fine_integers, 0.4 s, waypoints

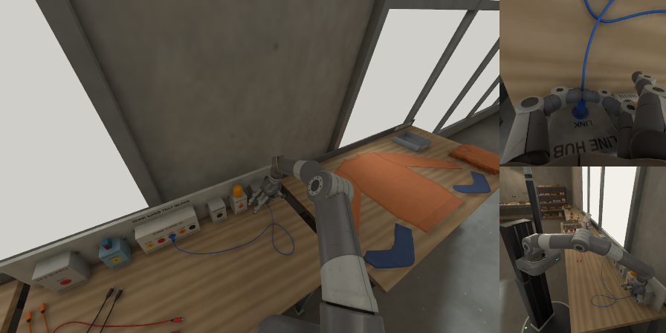R 724 234 51, -11 19 -98, -69 69 21, 0, tips 0 -13 158, 30 95 177, 0 8 160, -30 95 177. Base. Camera 22 174 899, 75 17 -64, 22 -98 0
72353,23430,5069,11683,-28640,-3345,0,0,-1258,15821,3034,9474,17654,0,849,16040,-3034,9474,17654,0,0,0

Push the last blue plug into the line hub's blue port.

73073,24427,5278,11769,-28699,-3306,0,0,-433,15265,3034,9510,17633,0,-467,15247,-3034,9509,17634,31,0,-1
